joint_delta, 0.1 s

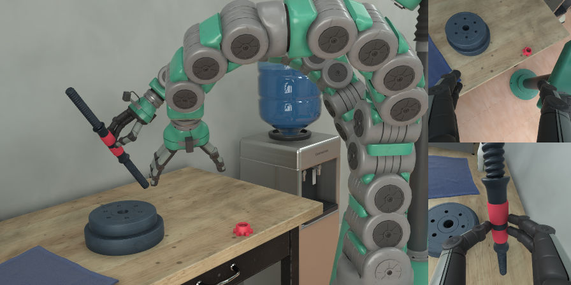R joints -27 8 10 18 -1 12 43, 775 48 247, 60 41 -68, 74 -59 30, 24, tips 0 -21 145, 12 20 146, -12 19 145. L joints 22 0 15 23 2 28 9, 443 311 251, 22 -47 -85, -86 -50 6, 126, tips 0 75 145, 12 -74 147, -12 -74 147. Camera 53 1230 553, 32 -92 -23, -95 -32 -4

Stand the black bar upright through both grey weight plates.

R474482525522524467503485t500519493i500483494m500488496
